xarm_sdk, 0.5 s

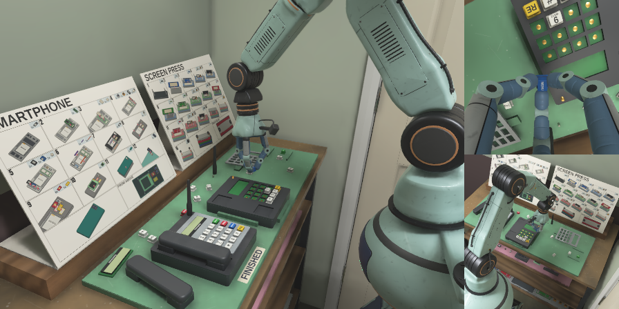R 388 -115 86, -14 10 -98, 83 55 -7, 13, tips 0 -14 147, 13 8 147, -12 7 146. Base. Camera 159 755 526, 29 -86 -41, -95 -32 2
arm.set_servo_cartesian([388.4, -114.8, 85.6, -176.1, -9.2, 122.7])
arm.set_gripper_position(75)
arm.move_thumb(0.0, -13.5, 146.6)
arm.move_index(13.5, 7.8, 146.7)
arm.move_middle(-11.9, 6.9, 146.2)
base.move(0.0, 0.0, 0.0)

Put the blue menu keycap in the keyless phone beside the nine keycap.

arm.set_servo_cartesian([346.9, -95.6, 85.8, -165.2, -4.9, 74.6])
arm.set_gripper_position(0)
arm.move_thumb(0.0, -11.0, 145.4)
arm.move_index(10.9, 5.1, 145.4)
arm.move_middle(-10.0, 5.4, 145.0)
